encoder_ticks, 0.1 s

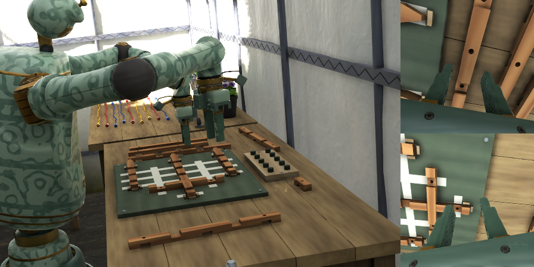R joints 116 48 -97 101 -117 111 -3, 521 -241 155, 1 0 -100, 33 -94 1, 37. L joints 111 47 -111 107 117 -88 85, 498 233 38, 0 1 -100, 0 100 1, 42. Torso joints 235. Base. Camera 277 -1741 515, 13 97 -23, 98 -16 -10
3371,2590,943,3199,718,3313,2019,37,3312,2587,782,3270,3376,1042,3014,42,235,0,0,2048

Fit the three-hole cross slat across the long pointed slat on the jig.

3371,2590,943,3200,718,3313,2019,37,3281,2579,779,3258,3340,1066,3009,42,235,0,0,2048
